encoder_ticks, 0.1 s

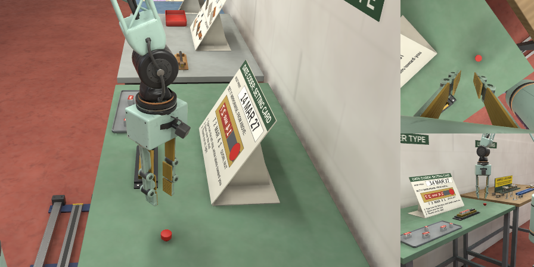R joints 74 26 137 3 17 -119, 173 -492 100, 2 -1 -100, -66 75 -2, 44. Torso joints 158. Camera -664 -506 758, 86 -8 -51, -8 -100 2
2895,2339,3602,2081,2243,695,44,158

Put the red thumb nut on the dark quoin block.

2944,2355,3603,2033,2234,578,44,158
